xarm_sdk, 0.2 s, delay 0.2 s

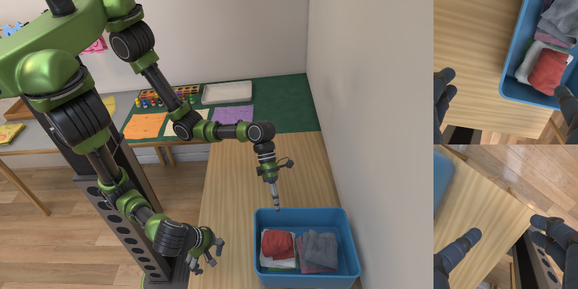R 326 -340 187, 0 0 -100, -77 -64 0, 60, tips 0 -39 145, 12 38 147, -12 38 147. L 540 -97 214, 5 -5 -100, 19 -98 5, 123, tips 0 71 146, 12 -69 147, -12 -69 147. Base. Camera 542 -756 1062, -18 73 -66, 98 9 -17
right.set_servo_cartesian([325.9, -339.8, 187.0, -179.9, 0.2, -50.5])
right.set_gripper_position(404)
right.move_thumb(0.0, -39.1, 145.4)
right.move_index(11.5, 38.0, 146.8)
right.move_middle(-11.5, 38.0, 146.8)
left.set_servo_cartesian([539.6, -97.3, 214.3, 176.9, -2.1, 11.0])
left.set_gripper_position(826)
left.move_thumb(0.0, 70.5, 145.7)
left.move_index(11.5, -69.1, 146.8)
left.move_middle(-11.5, -69.1, 146.8)
base.move(0.0, 0.0, 0.0)

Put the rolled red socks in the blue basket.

right.set_servo_cartesian([325.9, -339.8, 187.0, -180.0, 0.1, -50.5])
right.set_gripper_position(406)
right.move_thumb(0.0, -39.3, 145.4)
right.move_index(11.5, 38.3, 146.9)
right.move_middle(-11.5, 38.3, 146.8)
left.set_servo_cartesian([511.7, -30.7, 217.4, 177.2, -1.9, 15.6])
left.set_gripper_position(824)
left.move_index(11.5, -69.0, 146.9)
left.move_middle(-11.5, -69.1, 146.9)
base.move(0.0, 0.1, 0.0)
